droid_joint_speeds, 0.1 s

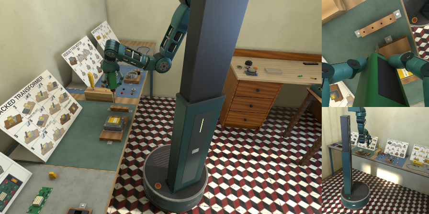R joints -84 16 103 -41 -104 -117, 194 383 1018, 1 2 -100, -100 -9 -1, 38, tips 0 -22 152, 26 15 151, -26 15 151. Torso joints 835. Base. Camera -741 539 1573, 71 -36 -61, -42 -91 4

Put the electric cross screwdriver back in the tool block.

[0.57, 0.42, -0.66, -0.05, -0.11, 0.48, 0.85, 0.000, 0.000, 0.000, 0.000, 0.000, 0.000, 0.000, 0.000, 0.000, 0.000, 0.000, 0.000, 0.00]
